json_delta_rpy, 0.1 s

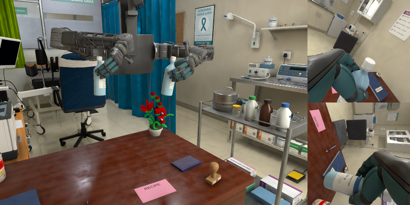R 628 -221 500, 14 -79 -59, 98 18 0, 40, tips 14 11 125, 20 67 125, 3 64 125, -12 61 122. L 712 50 508, 6 -92 -39, -100 -7 1, 35, tips 15 -14 124, 21 -63 125, 3 -66 125, -13 -67 121. Base. Camera 1532 -243 618, -93 26 -26, 27 96 0

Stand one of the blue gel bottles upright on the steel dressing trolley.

{"right": {"grip": 0.26}, "left": {"grip": 0.21}, "base": {"forward": 20.2, "left": 5.3, "turn_left": 3.8}}
